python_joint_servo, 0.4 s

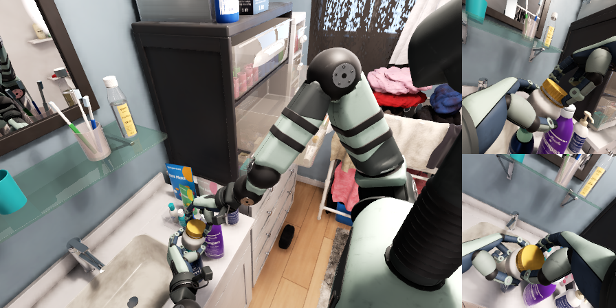R joints 153 1 37 129 28 21 43, 477 -23 239, 19 38 -91, 97 -21 12, 46, tips 14 9 104, 20 68 105, 5 67 105, -9 36 47. L joints 91 44 49 121 -38 23 -40, 485 -4 200, 11 -95 -30, -97 -3 -24, 56, tips 11 -5 104, 20 -74 105, 4 -74 105, -9 -36 46. Torso joints 834. Camera 170 263 774, 43 -68 -60, -87 -49 -7
right.servo_j([2.663, 0.017, 0.647, 2.249, 0.490, 0.364, 0.749])
right.gripper.move(0.046)
right.move_thumb(0.014, 0.009, 0.104)
right.move_index(0.020, 0.068, 0.105)
right.move_middle(0.005, 0.067, 0.105)
right.move_ring(-0.009, 0.036, 0.047)
left.servo_j([1.592, 0.772, 0.859, 2.105, -0.660, 0.401, -0.692])
left.gripper.move(0.056)
left.move_thumb(0.011, -0.005, 0.104)
left.move_index(0.020, -0.074, 0.105)
left.move_middle(0.004, -0.074, 0.105)
left.move_ring(-0.009, -0.036, 0.046)
torso.move(0.834)

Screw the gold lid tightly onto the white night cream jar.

right.servo_j([2.624, -0.132, 0.790, 1.963, 0.798, -0.284, 1.447])
right.gripper.move(0.032)
right.move_thumb(0.016, 0.041, 0.096)
right.move_index(0.018, 0.052, 0.102)
right.move_middle(0.004, 0.052, 0.102)
left.servo_j([1.592, 0.770, 0.860, 2.106, -0.661, 0.404, -0.695])
left.gripper.move(0.041)
left.move_thumb(0.015, -0.041, 0.097)
left.move_index(0.019, -0.055, 0.103)
left.move_middle(0.004, -0.055, 0.101)
left.move_ring(-0.009, -0.036, 0.047)
